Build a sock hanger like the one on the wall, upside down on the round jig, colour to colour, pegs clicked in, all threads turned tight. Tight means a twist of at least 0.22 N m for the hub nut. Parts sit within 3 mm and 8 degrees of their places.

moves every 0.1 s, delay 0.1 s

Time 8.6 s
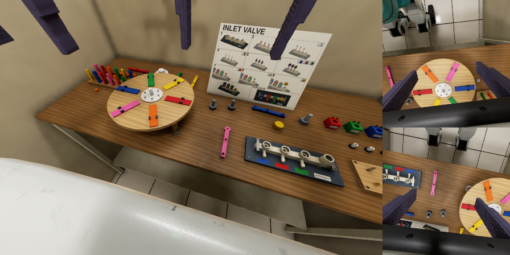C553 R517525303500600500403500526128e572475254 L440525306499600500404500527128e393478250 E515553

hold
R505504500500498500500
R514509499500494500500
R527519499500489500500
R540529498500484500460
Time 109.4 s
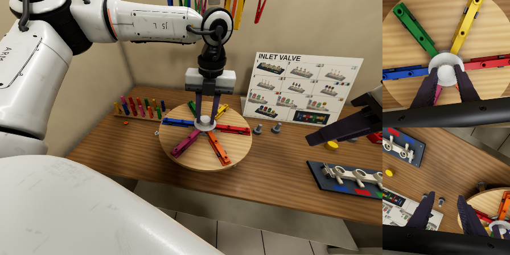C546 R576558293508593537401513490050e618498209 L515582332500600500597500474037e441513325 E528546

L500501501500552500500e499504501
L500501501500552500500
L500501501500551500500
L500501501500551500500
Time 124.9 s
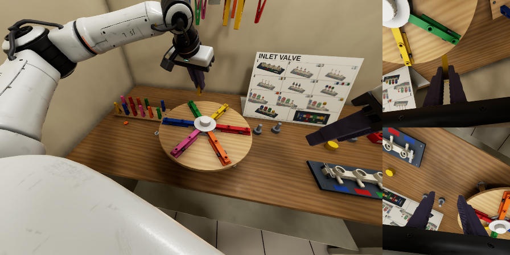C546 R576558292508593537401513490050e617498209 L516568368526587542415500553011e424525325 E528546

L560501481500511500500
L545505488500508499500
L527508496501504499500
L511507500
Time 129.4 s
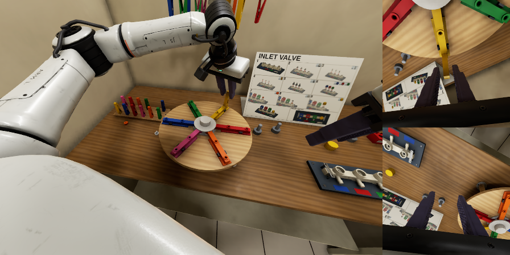C546 R576558292508593537401513490050e618498209 L539571360532587538424500565028e444525328 E528546

L494485494
L494485494
L493487494
L485494498499499501500
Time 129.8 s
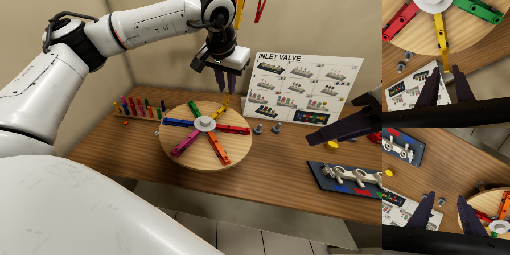C546 R576558292508593537401513490050e618498209 L536565357532587538424500565028e442522327 E528546

L474502503497497502500
L460509507495494503500
L449513510494492505500
L442515511493492505500
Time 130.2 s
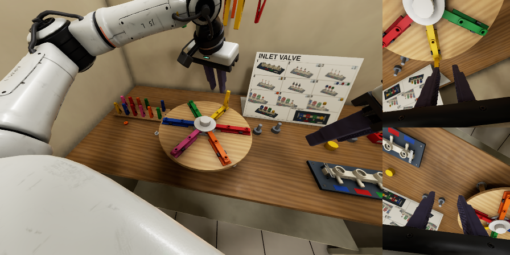C546 R576558292508593537401513490050e617498209 L525565358528589536421500561028e433523327 E528546

L438517511492492505500e462508490
L437517511492491505500e464507488
L438516512492491505500e467507487
L438516512492491505500
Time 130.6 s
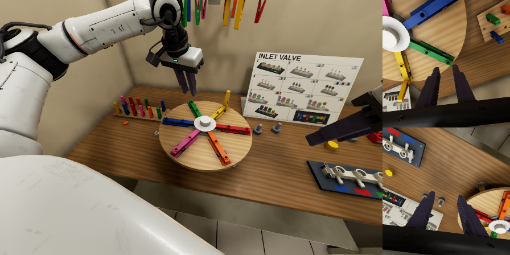C546 R576558292508593537401513490050e618498209 L498572363517594529414501550028e417526322 E528546

L437517511492491504500
L437517512492491504500
L438516512492491504500
L439516511491491504500
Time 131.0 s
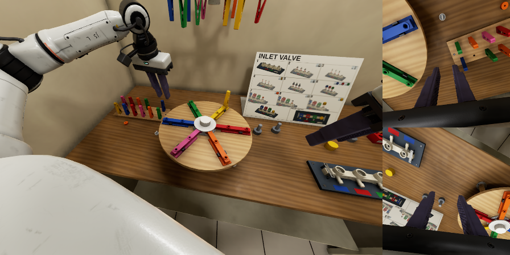C546 R576558292508593537401513490050e618498209 L470579368508598519407501538028e404531316 E528546

L439515511491491503500
L440515511492491503500
L445515510493491503500
L460514507495494502500
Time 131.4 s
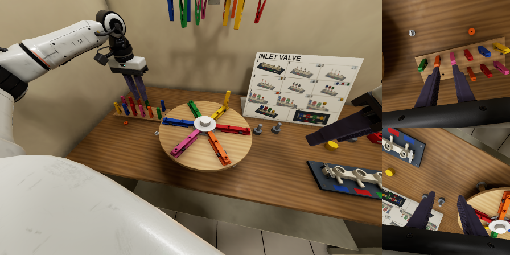C546 R576558292508593537401513490050e618498209 L443586373503600506403501525028e397534311 E528546

L476513504497497502500
L489507503499498501500
hold
L501500500
